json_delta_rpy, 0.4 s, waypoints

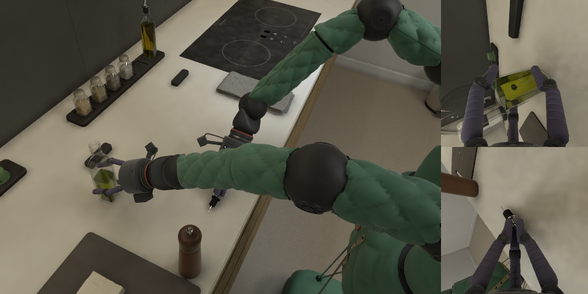R 557 102 23, 2 71 -71, 86 -37 -36, 9. L 825 232 57, 85 13 -50, -35 -56 -75, 65. Camera 365 601 777, 25 -63 -73, -90 -43 6

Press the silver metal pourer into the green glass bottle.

{"right": {"position": {"x": 0.0, "y": 0.1, "z": 9.5}, "rotation": {"roll": -0.8, "pitch": -1.2, "yaw": 1.5}, "grip": 0.00}, "left": {"position": {"x": 0.0, "y": 0.1, "z": 5.0}, "rotation": {"roll": 0.2, "pitch": 0.0, "yaw": 0.0}, "grip": 0.54}}
